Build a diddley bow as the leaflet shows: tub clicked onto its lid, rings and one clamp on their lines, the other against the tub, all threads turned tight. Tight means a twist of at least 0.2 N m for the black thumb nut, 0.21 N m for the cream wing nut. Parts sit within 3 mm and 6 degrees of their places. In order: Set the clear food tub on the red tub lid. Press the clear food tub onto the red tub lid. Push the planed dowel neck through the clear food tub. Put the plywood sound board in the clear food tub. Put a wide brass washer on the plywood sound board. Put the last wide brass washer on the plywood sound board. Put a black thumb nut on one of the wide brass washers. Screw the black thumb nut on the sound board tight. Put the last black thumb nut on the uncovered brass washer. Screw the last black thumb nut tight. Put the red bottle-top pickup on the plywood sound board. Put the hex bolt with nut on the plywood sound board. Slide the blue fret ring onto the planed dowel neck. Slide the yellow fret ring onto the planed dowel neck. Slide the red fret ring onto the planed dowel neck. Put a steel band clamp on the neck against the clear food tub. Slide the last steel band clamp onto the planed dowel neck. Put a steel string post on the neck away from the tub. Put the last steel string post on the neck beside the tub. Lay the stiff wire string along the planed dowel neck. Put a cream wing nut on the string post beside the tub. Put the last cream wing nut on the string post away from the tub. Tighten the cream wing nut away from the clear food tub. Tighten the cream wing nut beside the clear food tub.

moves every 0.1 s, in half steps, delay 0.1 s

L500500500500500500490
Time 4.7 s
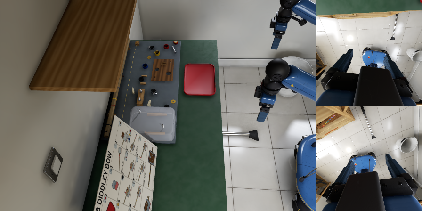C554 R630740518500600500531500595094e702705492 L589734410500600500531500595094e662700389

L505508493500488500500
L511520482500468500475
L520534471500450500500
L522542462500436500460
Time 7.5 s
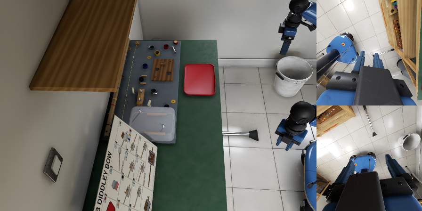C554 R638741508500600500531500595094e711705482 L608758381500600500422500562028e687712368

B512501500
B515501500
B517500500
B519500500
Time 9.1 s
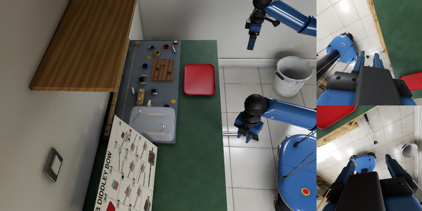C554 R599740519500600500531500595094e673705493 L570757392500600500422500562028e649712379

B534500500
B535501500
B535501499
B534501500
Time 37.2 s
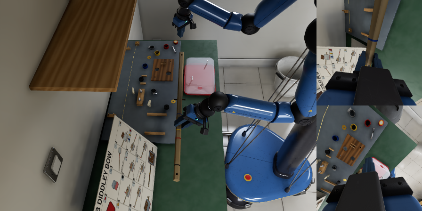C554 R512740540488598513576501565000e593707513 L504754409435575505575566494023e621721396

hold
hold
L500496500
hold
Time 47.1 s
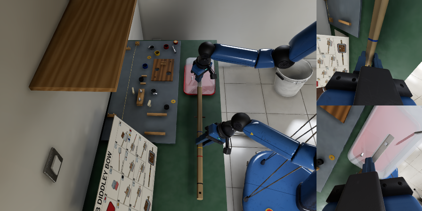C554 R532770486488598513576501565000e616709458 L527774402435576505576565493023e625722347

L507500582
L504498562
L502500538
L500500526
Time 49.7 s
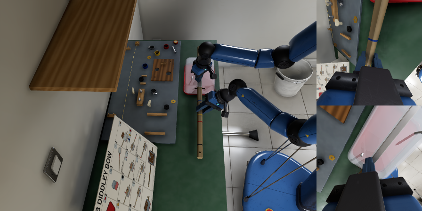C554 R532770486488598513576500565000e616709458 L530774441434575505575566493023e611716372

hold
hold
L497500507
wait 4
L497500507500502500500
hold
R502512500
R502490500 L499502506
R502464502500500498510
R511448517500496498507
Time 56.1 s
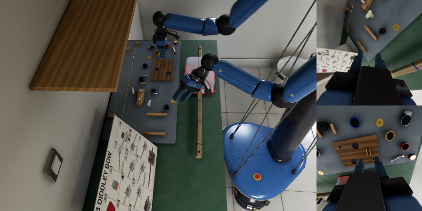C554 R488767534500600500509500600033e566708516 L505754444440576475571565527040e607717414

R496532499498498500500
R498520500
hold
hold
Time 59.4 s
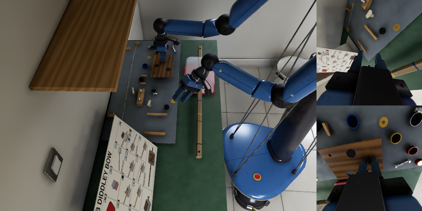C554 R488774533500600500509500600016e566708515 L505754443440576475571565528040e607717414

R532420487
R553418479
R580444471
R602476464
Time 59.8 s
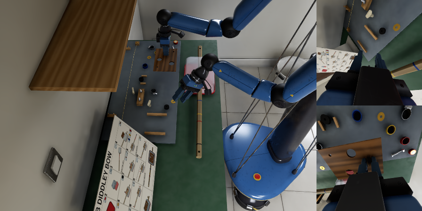C554 R494759530499600501509499600016e573712514 L505754443440576475571565528040e607717414

R611494460
R613500458498498498500
R613502458
R605506461
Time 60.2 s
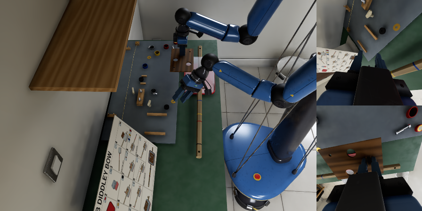C554 R521756521499600500508500600016e600721507 L505754443440576475571565528040e607717414

R582520471
R556534481
R529526489
hold
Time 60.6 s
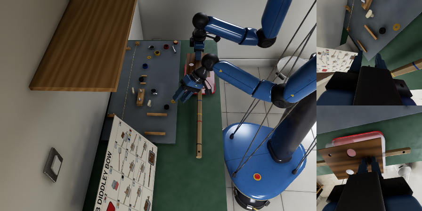C554 R537761515500600500508500600016e614722505 L505754443440576475571565528040e607717414

hold
hold
R504506501500502500500
R508512501500504502500
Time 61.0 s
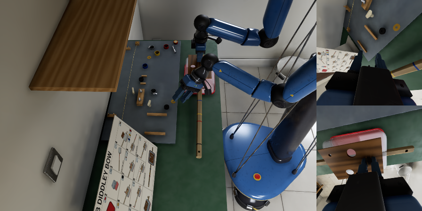C554 R537761515500600500508500600016e614722505 L505754443440576475571565528040e607717414

R506514501
R502512500
R500508500
hold
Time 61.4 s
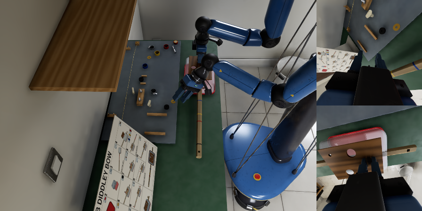C554 R538764515499600500510500600016e616722505 L505754443440576475571565528040e607717414

hold
hold
hold
hold
R500506500 L501496496
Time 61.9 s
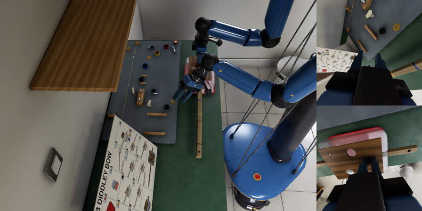C554 R538765515499600500510500600016e616722505 L505754443440576475571565528040e607717414

R500512500500502498500 L501494492
R500516500 L502492489
R500514500502500500514 L502490488
R502508500 L502490486
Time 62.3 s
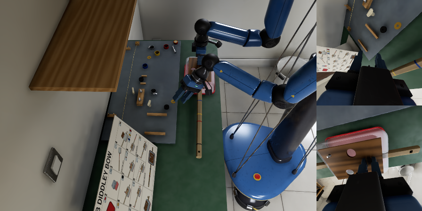C554 R538768515500600501510499599016e616722505 L505753441440576475571565527040e608718413

R502502500500500500500 L504488485
L503488483
L503488481
L503486479
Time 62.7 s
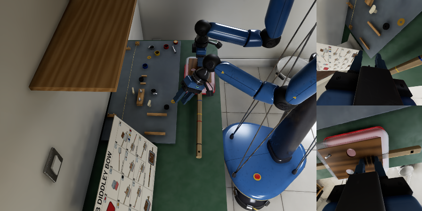C554 R538768515500600501510499599030e616722505 L506750437440576475571565528040e609718411

L504484477
L504482477
R500494500 L505482479
R500472498 L503484479
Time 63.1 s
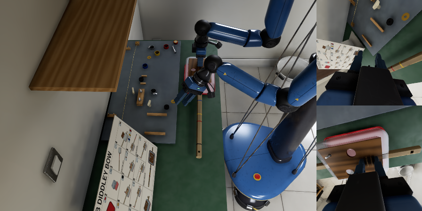C554 R538768515500600501510499599030e616722505 L507747433440576475571565528040e610719410

R495452493 L503486481
R475460468500494500500 L503488483
R452480437500490500504 L501490484
R436494415500486498500 L500490486
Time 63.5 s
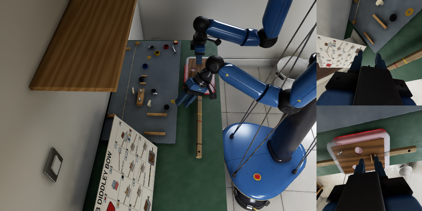C554 R532760508499600501506499600030e610722505 L507744429440576475571565527040e612719408

R428498406500484498506 L500490486
R426500402498486500500 L502492488
R426500402498486500500 L503494491
R426498402498484500500 L501496496
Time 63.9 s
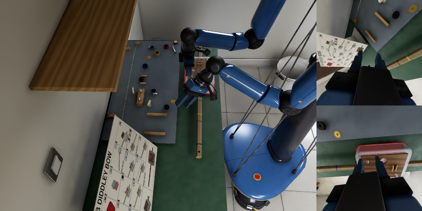C554 R518760489500600501497499600036e597720503 L508742426440576475571565527040e612719407

R426502404498484500504
R434526413500486500500
R444552428500488502500
R464566453498492502500
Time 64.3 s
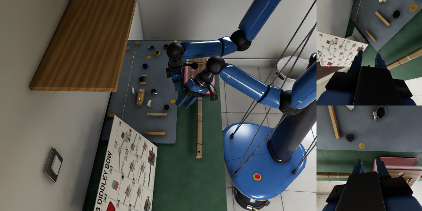C554 R503764469501600501485499599040e580715494 L508742426440576475571565527040e612719407

R484564478
R495540495
hold
hold
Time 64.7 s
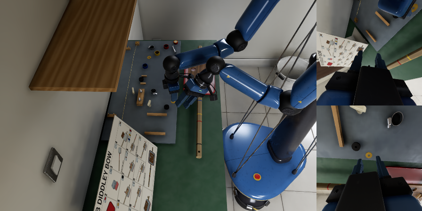C554 R500775465500600501483500599040e575712491 L508742426440576475571565527040e612719407

hold
R500522500500500500497
R500540498500500500496
R500538498
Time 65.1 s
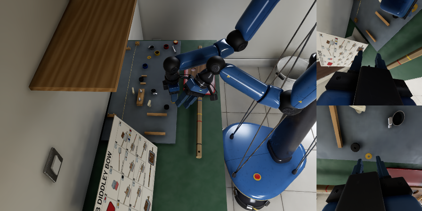C554 R500778465500600501483500599040e575712491 L508742426440576475571565528040e612719407

R500528498
R500524500
R500520500
hold
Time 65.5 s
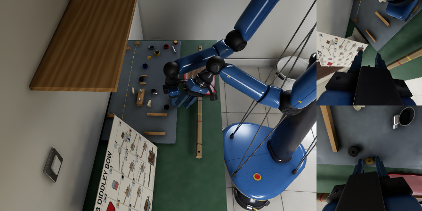C554 R499784464500600500483500599036e573711491 L508742426440576475571565528040e612719407

R502506500498500500483
hold
hold
hold
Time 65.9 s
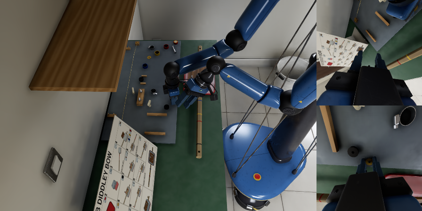C554 R499784464500600500483500599022e573711491 L508742426440576475571565528040e612719407

R500502500
R500490500
R500476500
R500468500
R502468502
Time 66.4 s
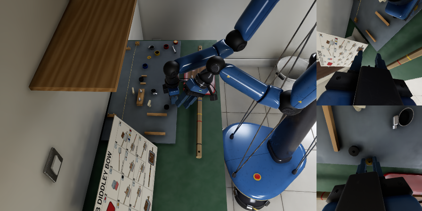C554 R499781464500600500483500598022e574712491 L507742426440576475571565528040e612719407

R502478502
hold
hold
hold
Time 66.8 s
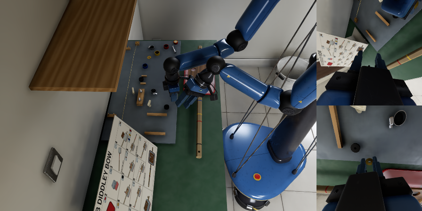C554 R500778464500600499483501599022e575712491 L508742426440576475571565528040e612719407

R503470504
R510436513
R525416528502504500500
R542416548502508498500
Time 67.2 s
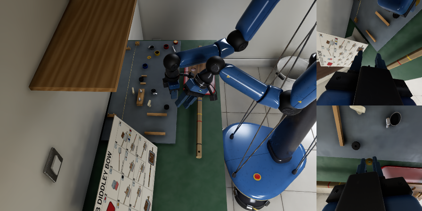C554 R501768466500600500483500599022e578714493 L507742426440576475571565528040e612719407

R560444572500510498500
R573476588500512500500
R580494597502514500500
R580500599502514498500
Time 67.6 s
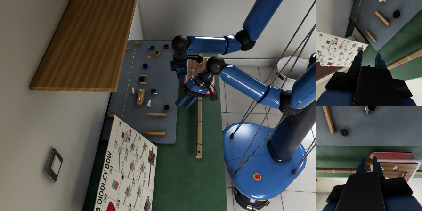C554 R514758482500600500491500600022e593719501 L508742426440576475571565528040e612719407

R580502597500514498500
R580502597500516500500
R582502596502516500500
R577506591502514498500
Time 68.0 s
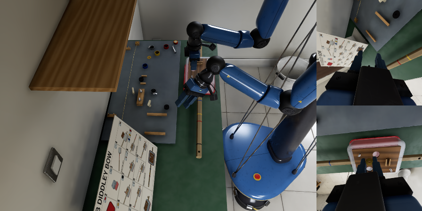C554 R532758504500600499503501600022e611722505 L508742426440576475571565528040e612719407

R562520573502510498500
R542534550502506500500
R520526525502504500500
hold
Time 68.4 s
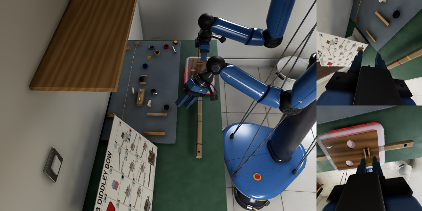C554 R543763518500600500509500600022e620721504 L508742426440576475571565527040e612719407

R500500502
hold
R504500499
R518502499
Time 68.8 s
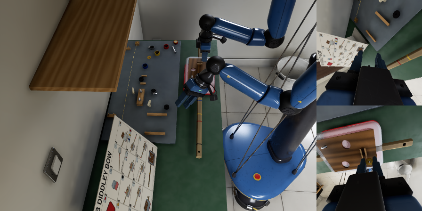C554 R543763518500600500510500600022e620721504 L508742426440576475571565528040e612719407

R528502500
R520504499
R508506499
R502510500
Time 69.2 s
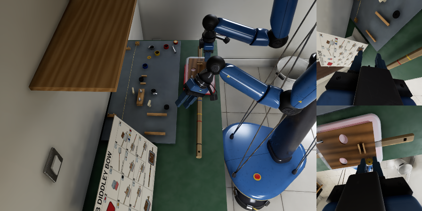C554 R548764518500600500510500600022e624721503 L508742426440576475571565528040e612719407

R498514500
hold
R500502500
hold
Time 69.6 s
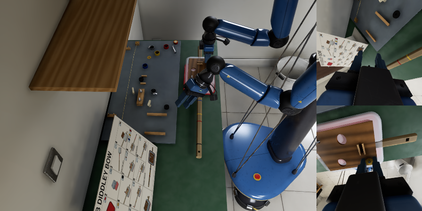C554 R548766518500600500510500600022e625721503 L507742426440576475571565528040e612719407

hold
R500508500
R500516500500502500510
R500512500
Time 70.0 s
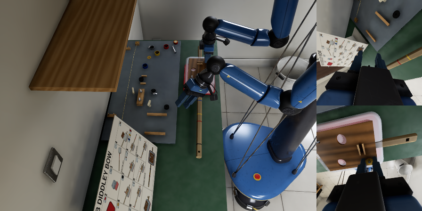C554 R548768518500600500510500600022e625721503 L508742426440576475571565528040e612719407

hold
hold
R500496500
R500474500
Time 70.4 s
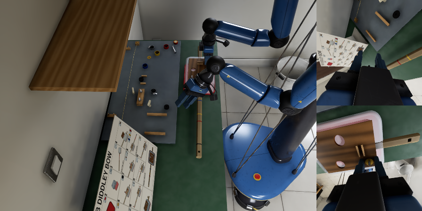C554 R548769518500600500511500599032e625721503 L508742426440576475571565528040e612719407

R494454503500500502500
R462462514501500506500
R425482526502500512503
R400494536501500516500
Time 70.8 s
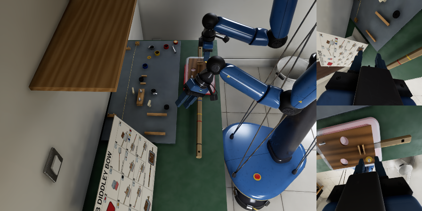C554 R542761520497600501510500599032e618722504 L508742426440576475571565528040e612719407

R389498540501498518500
R387498542503498520500 L500500500
R387498542503500520504
R387498540501500520500
